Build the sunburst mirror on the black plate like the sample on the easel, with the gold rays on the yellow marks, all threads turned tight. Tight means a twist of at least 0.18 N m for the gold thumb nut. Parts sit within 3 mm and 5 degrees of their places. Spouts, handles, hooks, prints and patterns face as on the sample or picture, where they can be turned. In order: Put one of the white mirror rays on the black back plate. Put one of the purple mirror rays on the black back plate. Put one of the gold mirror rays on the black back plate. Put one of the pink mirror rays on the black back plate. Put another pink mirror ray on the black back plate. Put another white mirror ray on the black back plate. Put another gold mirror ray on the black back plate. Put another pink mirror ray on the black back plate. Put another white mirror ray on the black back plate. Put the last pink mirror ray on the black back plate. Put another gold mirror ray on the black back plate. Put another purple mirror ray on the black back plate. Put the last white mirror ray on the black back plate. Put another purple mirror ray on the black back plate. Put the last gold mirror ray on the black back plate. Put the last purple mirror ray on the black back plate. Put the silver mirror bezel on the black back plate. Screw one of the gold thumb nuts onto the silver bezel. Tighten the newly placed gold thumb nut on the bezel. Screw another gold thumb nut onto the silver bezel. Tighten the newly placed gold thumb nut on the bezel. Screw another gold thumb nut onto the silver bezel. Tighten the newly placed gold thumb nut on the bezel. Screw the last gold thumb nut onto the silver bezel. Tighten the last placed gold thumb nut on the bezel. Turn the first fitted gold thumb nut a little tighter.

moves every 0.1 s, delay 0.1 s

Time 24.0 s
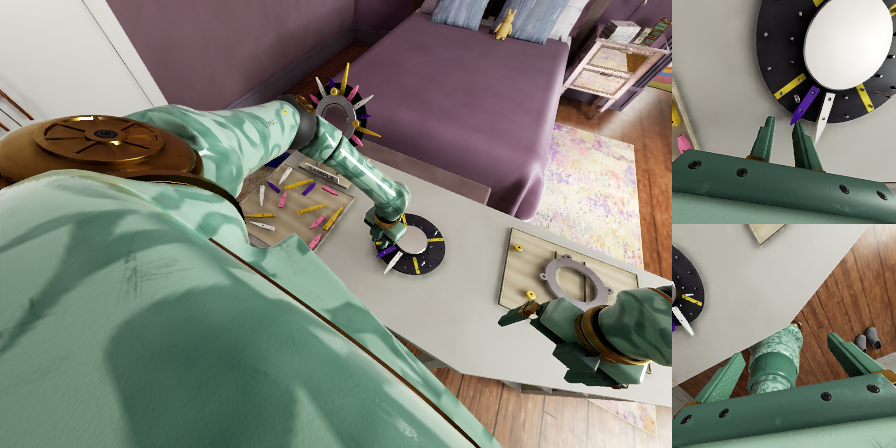C557 R591623265500600500567500426110e618553199 L531667346500600500580500440024e475565351 E548557

L467500524500458500500
L467500524500458501500
L467500524500458501500
L467500525500458501500e478492504
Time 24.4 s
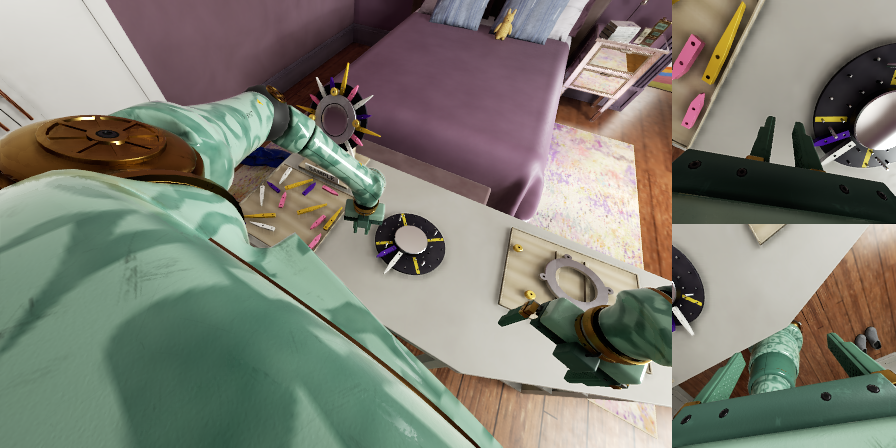C557 R591623264500600500567500426110e618553199 L517668356500600499600500499024e463563353 E548557

L467500524500458500500e478493503
L468499524501459500500
L467499524501459501500
L467500524500458501500
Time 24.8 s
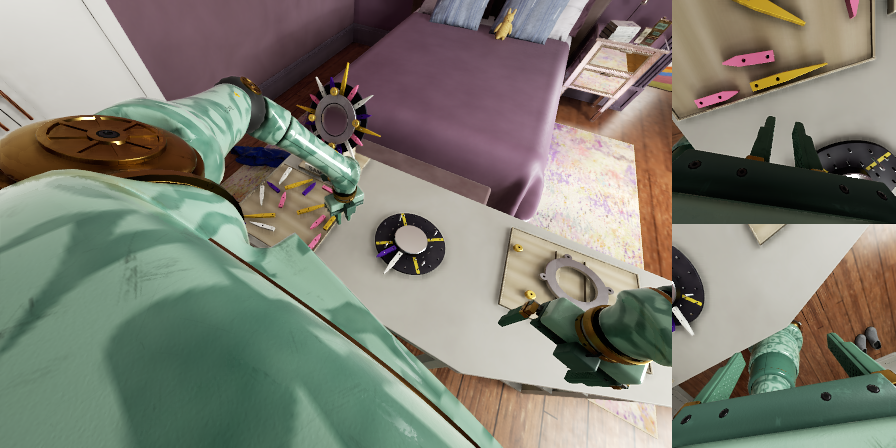C557 R591622264500600500567500426110e618553199 L503667367500600500581500559024e453560353 E548557

L468501524500458500500
L468502524500459500500
L467506524500459501500
L470509522500459501500e496503498
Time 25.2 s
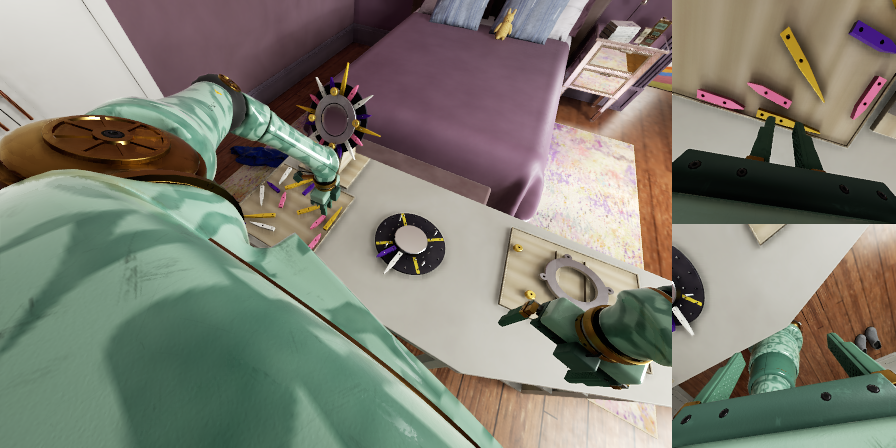C557 R591622264500600500567500426110e618553199 L488668378500600499529501596024e446560352 E548557

L474511519501459501500e500505498
L481510514501465500500e501506498
L488507508500475500500
L493504505500485500500
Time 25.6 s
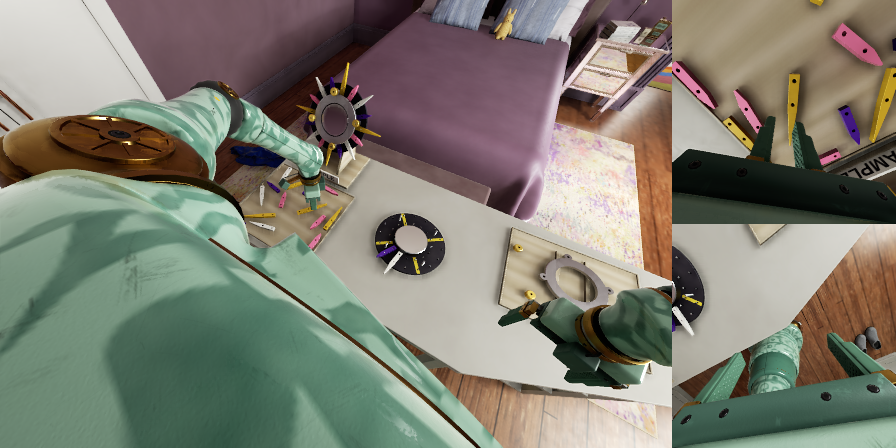C557 R591623264500600500567500426110e618553199 L478673385500600499473501596024e446563352 E548557

hold
hold
hold
hold
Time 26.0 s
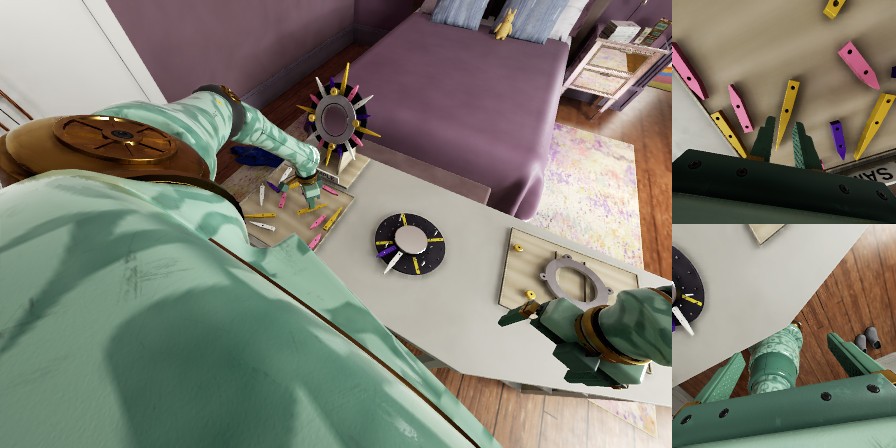C557 R591623264500600500567500426110e618553199 L477674386500600499465501594024e446563351 E548557

L499503499
L497507499
L496510499501500501500
L497512499
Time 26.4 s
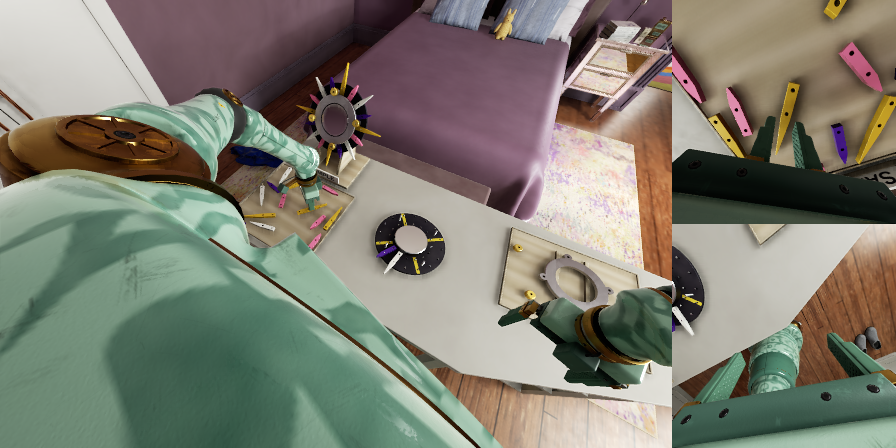C557 R591623264500600500567500426110e618553199 L476677386500600500465500594024e447565351 E548557

L498513499
L499511499
L499507500
L500504500
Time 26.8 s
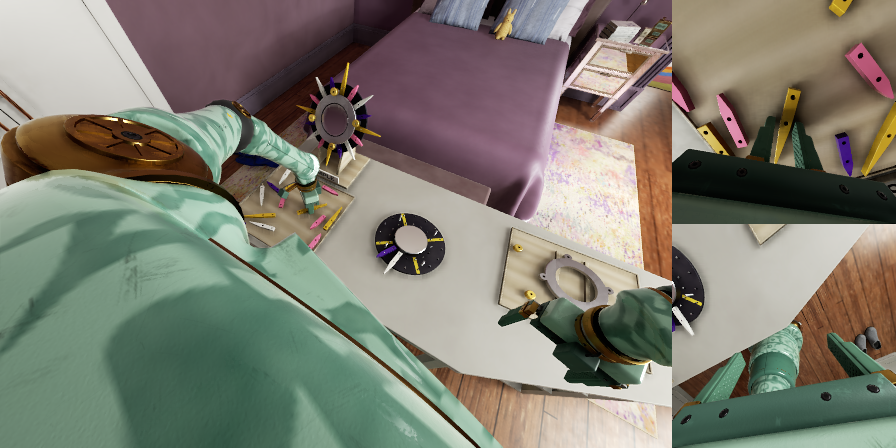C557 R591623264500600500567500426110e618553199 L476681386499600500465500594024e450570349 E548557

L500502500
hold
hold
L499500500500500500476
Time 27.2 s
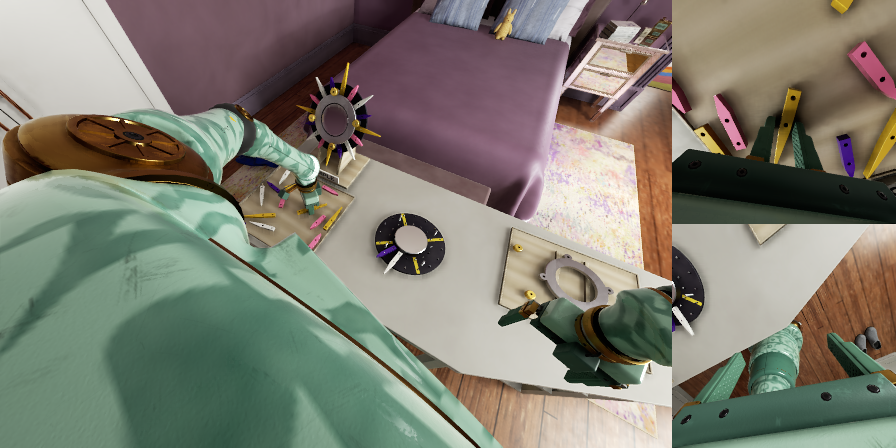C557 R591623264500600500567500426110e618553199 L476682386499600500465500594024e450570349 E548557

hold
L500500499
hold
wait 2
L500494500
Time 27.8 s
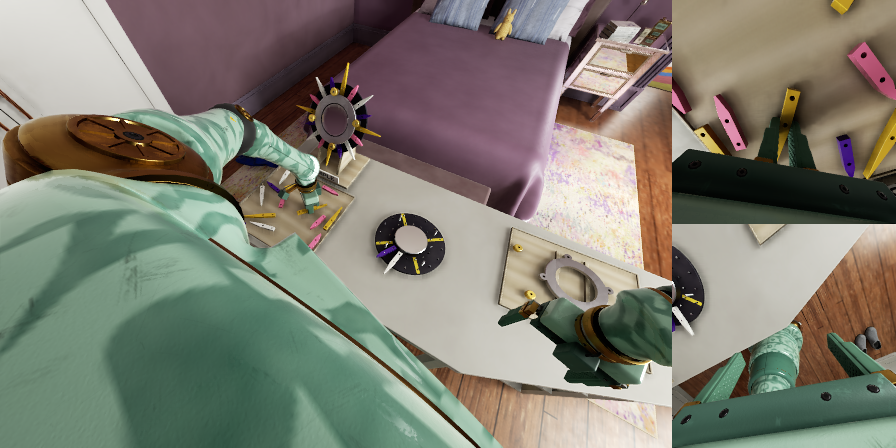C557 R591623265500600500567500426110e618553199 L476682386499600500465500594013e450570349 E548557

L501486500500501500500
L503475498500507500500
L507469496500516500500
L513472492499528500500
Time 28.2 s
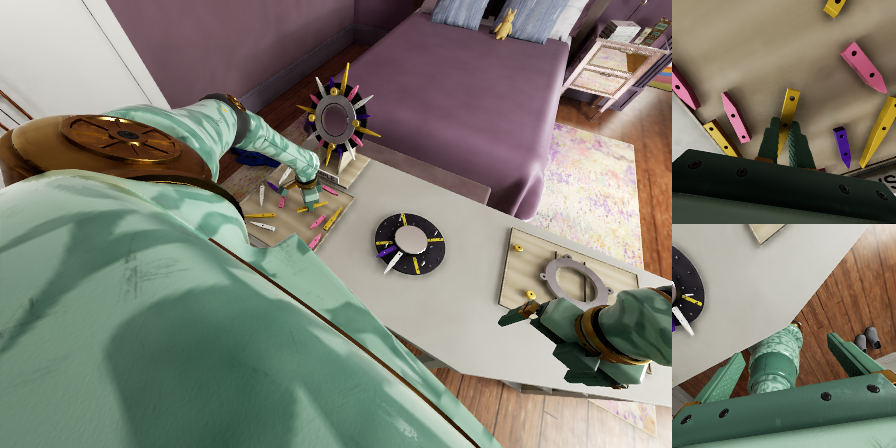C557 R591623264500600500567500426110e618553199 L477674385499600501473499596013e445562351 E548557

L519480488499538500500e497486504
L525490485499542500500e506493503
L529497483499543500500e512500502
L530500483500544500500e513503501
